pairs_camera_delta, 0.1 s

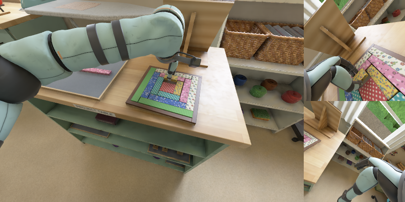R 333 5 130, -10 64 76, 56 -59 58, 81, tips 13 -10 103, 18 89 104, 3 90 105. L 70 -94 422, 0 63 77, -34 73 -60, 20, tips 13 -23 104, 18 -55 105, 4 -56 105. Base. Camera 1088, 0 -64 -77

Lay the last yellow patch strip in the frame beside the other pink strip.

R: position x=+0 y=+0 z=+0 rotation rx=+0.0 ry=+0.1 rz=-0.1 | L: position x=+0 y=+5 z=+5 rotation rx=-0.1 ry=+0.3 rz=+0.4 grip=-15 thumb thumb_x=+0 thumb_y=-5 thumb_z=-1 index index_x=+0 index_y=+4 index_z=-1 middle middle_x=+0 middle_y=+2 middle_z=+0 | base forward=+0 left=+0 turn_left=+0.0
